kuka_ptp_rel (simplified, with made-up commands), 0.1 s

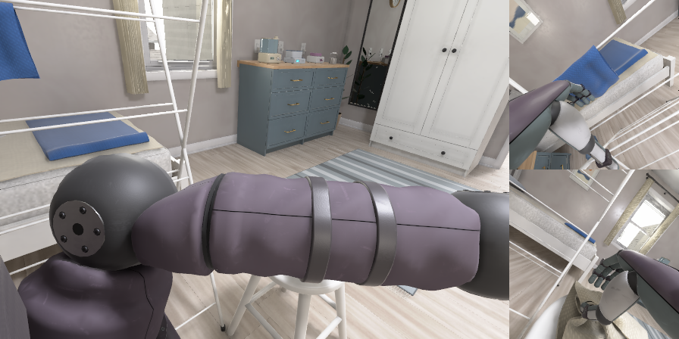R joints -35 -74 -102 102 -1 41 -106, 197 -613 507, 52 8 -85, 85 0 52, 39, tips 15 15 139, 21 69 140, 4 70 140, -13 70 136, -27 72 121. L joints -86 36 -52 83 -13 57 43, 535 -102 1007, 0 0 -100, -100 0 0, 114, tips 15 24 137, 21 -109 141, 4 -109 140, -13 -110 136, -28 -111 118. Torso joints 287. Camera -192 -141 1024, 65 -62 -44, -66 -75 6

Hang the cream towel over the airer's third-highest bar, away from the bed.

R: PTP_REL {A1 -2.70, A2 4.49, A3 -1.86, A4 0.93, A5 -0.26, A6 -2.15, A7 3.72}
R: GRIP(48.1)
R: SET_thumb({thumb_x -0.1, thumb_y -2.8, thumb_z 0.0})
R: SET_index({index_x 0.0, index_y 2.0, index_z 0.0})
R: SET_middle({middle_x 0.0, middle_y 2.8, middle_z 0.0})
R: SET_ring({ring_x 0.0, ring_y 2.8, ring_z 0.0})
R: SET_little({little_x 0.0, little_y 2.0, little_z 0.0})
